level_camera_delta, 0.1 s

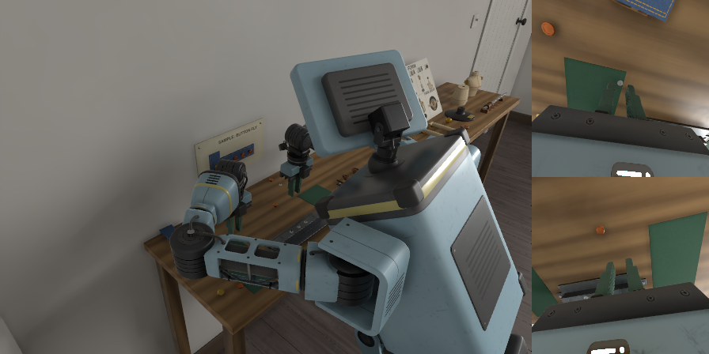R 91 741 1081, -4 100 4, 71 0 71, 20. L -104 780 927, 0 100 -1, 71 1 70, 20. Base. Camera 1623, 0 53 85, 100 1 0

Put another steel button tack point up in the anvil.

R486500552499500499500 L500510500500500500500
